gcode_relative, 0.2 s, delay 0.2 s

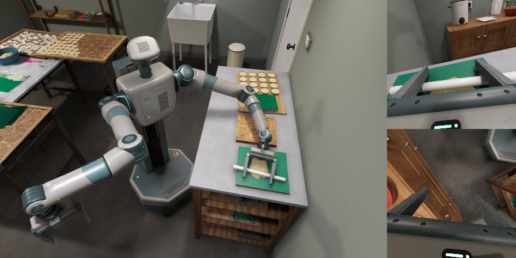R 494 -638 1049, 0 0 -100, 0 100 0, 128. L 751 212 899, 54 -78 -32, -83 -56 -1, 128. Base. Camera 1063 -441 1971, -55 41 -72, 61 79 -1

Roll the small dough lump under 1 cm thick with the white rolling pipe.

T1 G91 G1 X-0.2 Y0.4 Z0.3
T2 G91 G1 X-8.1 Y12.2 Z2.1 A0.0 B0.0 C0.0 S127.9
